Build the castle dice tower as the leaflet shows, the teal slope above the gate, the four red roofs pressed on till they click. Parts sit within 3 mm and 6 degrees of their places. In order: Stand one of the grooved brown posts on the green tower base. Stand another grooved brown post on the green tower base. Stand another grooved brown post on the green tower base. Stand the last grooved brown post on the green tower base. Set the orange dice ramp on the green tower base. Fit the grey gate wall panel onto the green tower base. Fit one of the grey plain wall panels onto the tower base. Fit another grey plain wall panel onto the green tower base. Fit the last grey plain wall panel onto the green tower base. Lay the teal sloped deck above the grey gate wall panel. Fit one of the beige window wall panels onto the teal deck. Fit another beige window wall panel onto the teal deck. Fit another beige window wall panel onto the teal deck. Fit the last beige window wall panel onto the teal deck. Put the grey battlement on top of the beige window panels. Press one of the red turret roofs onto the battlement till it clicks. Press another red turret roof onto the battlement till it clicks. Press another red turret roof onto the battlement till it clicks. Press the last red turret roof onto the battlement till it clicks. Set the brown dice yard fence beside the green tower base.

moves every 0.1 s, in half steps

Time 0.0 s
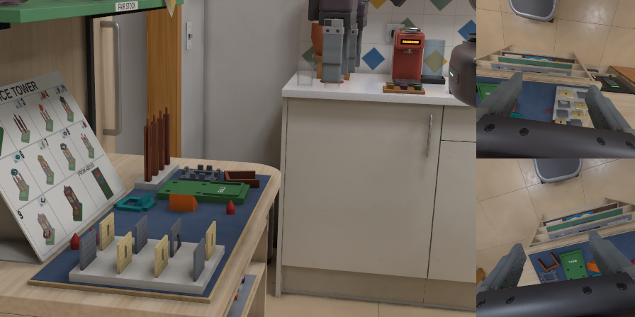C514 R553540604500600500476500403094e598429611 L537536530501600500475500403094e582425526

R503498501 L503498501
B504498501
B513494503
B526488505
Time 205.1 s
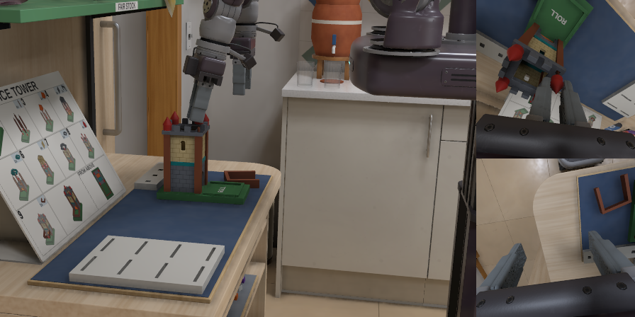C514 R500564680500600500486500401094e539452665 L476569605478597494525500403017e521455586

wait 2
L501500497
L501506497499500498500
L501508497
L502510499
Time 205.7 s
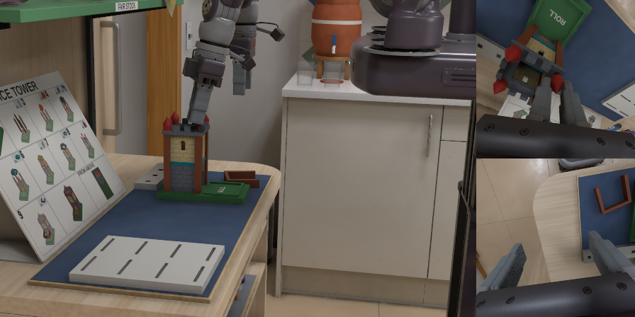C514 R500564680500600500486500401094e539452665 L476570604479597493526499403017e520456587

L502510499
L502510499
L502508499
hold
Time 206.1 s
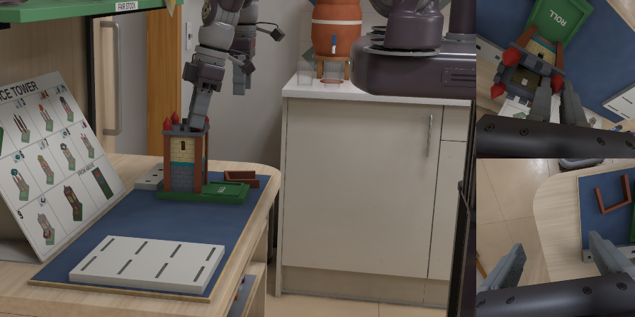C514 R500564680500600500486500401094e539452665 L476573604479597493526499403017e520458587

hold
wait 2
L502500496
L502506496
L503510498
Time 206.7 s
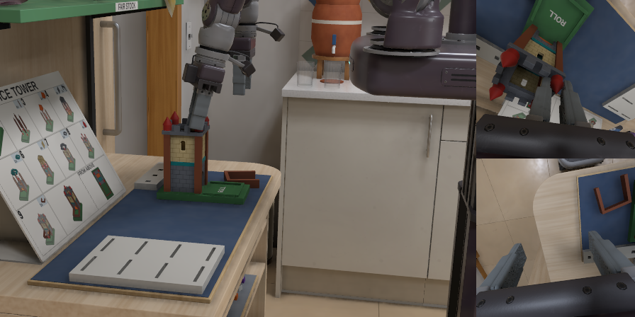C514 R500564680500600500486500401094e539452665 L476573604478597494525499403017e519458587

L503514498
L504520495
L504520495
hold
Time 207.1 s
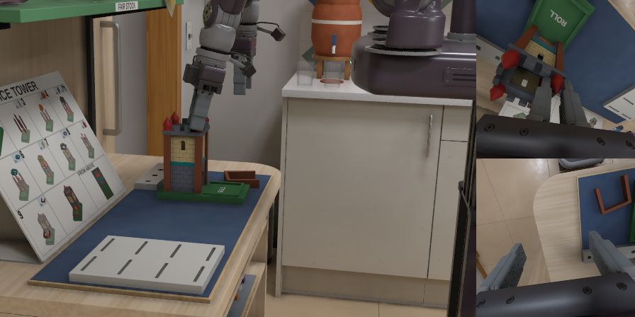C514 R500564680500600500486500401094e539452665 L476574605478597494525500403017e519458587

hold
hold
L502508496
L502500496500500500510
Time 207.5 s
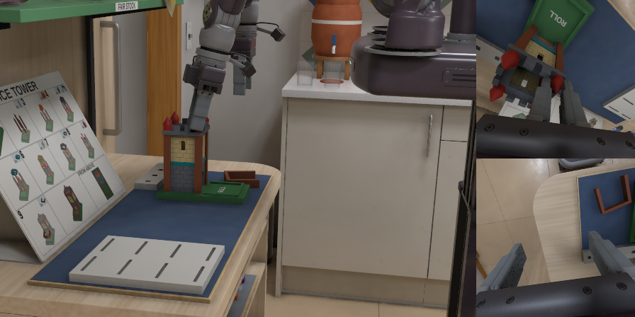C514 R500564680500600500486500401094e539452665 L476574605478597494525499403017e519458587

L501498497500500500506
hold
hold
hold
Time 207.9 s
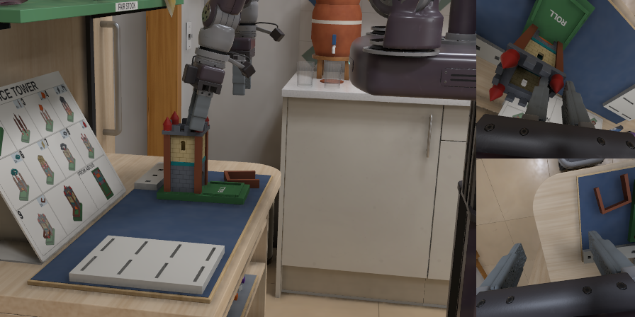C514 R500564680500600500486500401094e539452665 L476574604478597493525499403023e520458587

hold
hold
hold
R499504491500506500500 L501482497
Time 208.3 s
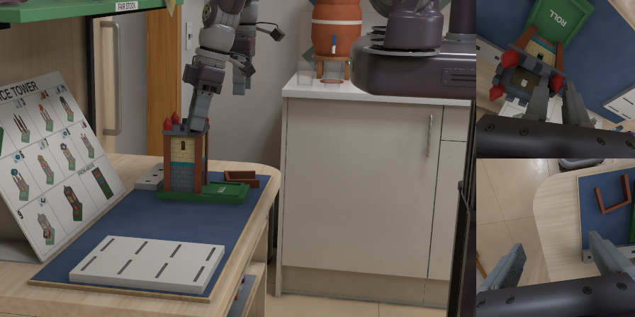C514 R500564680500600500485500401094e539452665 L476573604478597493525499403023e520458587

R499512482500514500500 L502464496
R497520471501524502500 L500458493
R498526464501530502460 L497462488501500497500
R496530458500536500460 L496474470501500495500
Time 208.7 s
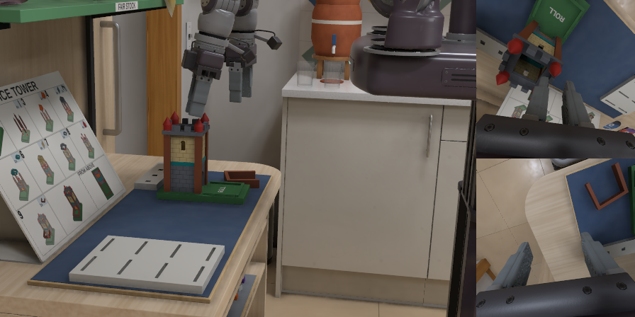C514 R499569674500600501467501405058e537454662 L476565603479598494525499403023e522453585

R493532456500538500460 L496486449502500492500
R493532456500538500476 L496494421501500490500
R493532456498538501500 L499496399503500489500
R496532454498538501500 L501498386503500489500
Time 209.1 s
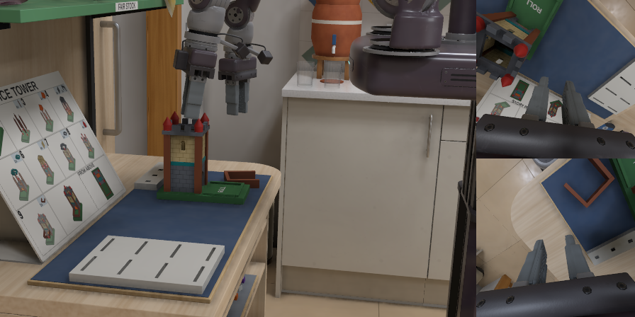C514 R497577665500600500443500418030e532459658 L475564586486599496525500403023e519449576

R496532454501538502500 L502498385503500489500
R494532455501540502500 L504500384502500487500
R494532457498540501500 L505502386502500487500
R494534457498538501500 L507504389502500487500
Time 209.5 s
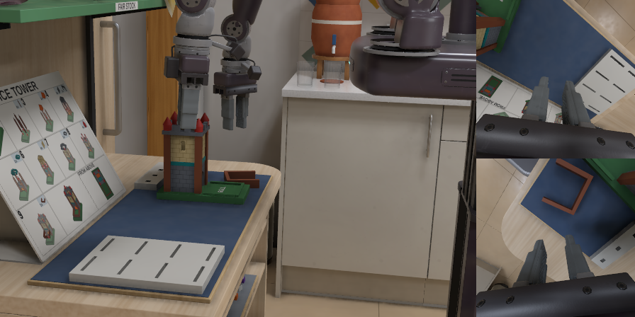C514 R495584656500600500422500438030e528464653 L475564563495600499525501403023e515448561

R494534457500538500500 L509504400500500488500
R495534456500538500500 L509502421499500491500
R494530457499538503500 L506500448500500496500
R495532459499538503500 L504500475
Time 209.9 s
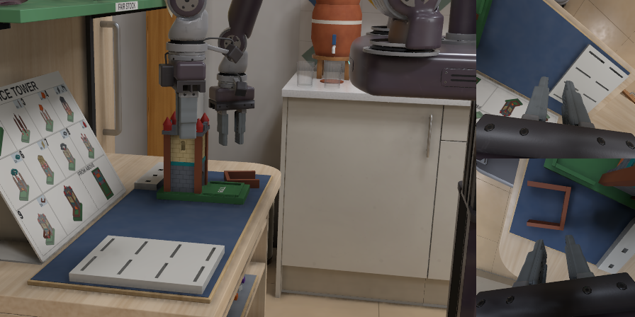C514 R493591647500600501408500461030e525470647 L476565548500600501525501403023e514448551

R495532459498538501500 L502500492499500498500
R494536462500536500500
R494536466500532500500
R498534476499524503500 L503498501
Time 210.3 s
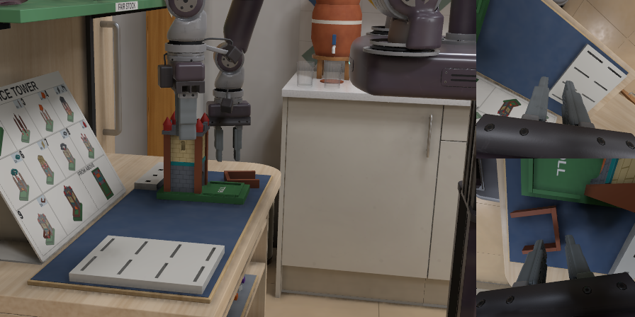C514 R492598640501600501401501483030e522478641 L476565547501600500525500403023e513449550

R501528486499514503500
R503516494
hold
hold
hold
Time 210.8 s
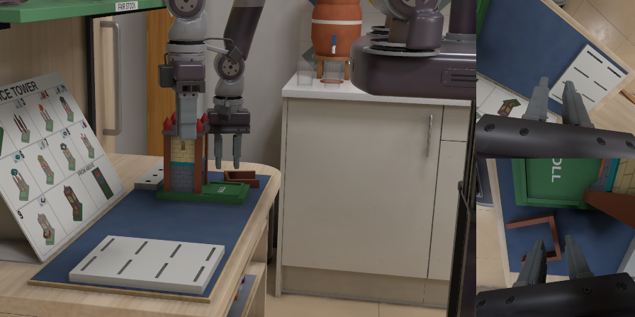C514 R492602637500600501401500489030e521481640 L476565547501600500525500403023e513449550

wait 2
L502498503
hold
R503500501500502500500
hold
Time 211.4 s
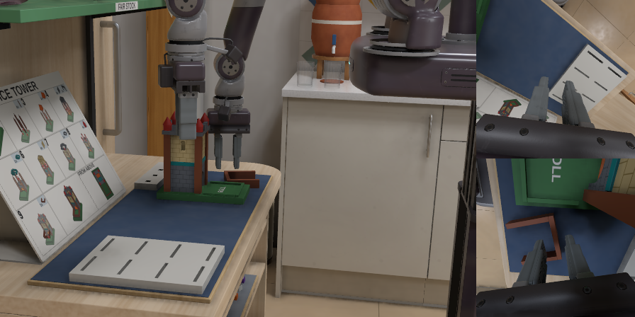C514 R492602637500600501401500489030e521481640 L476565548501600500525500403023e513449550

hold
R500514500
R500530500498498501500
R503536501e498538501 Le497502502
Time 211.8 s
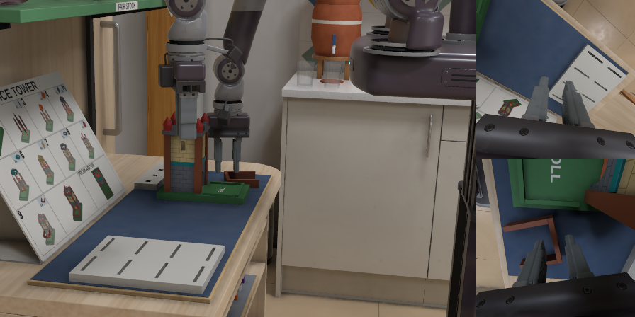C514 R492604637500600501401500490030e520484640 L476565548501600500525500403023e513449550

R501528502
R503516501 L504498502
hold
R503500501
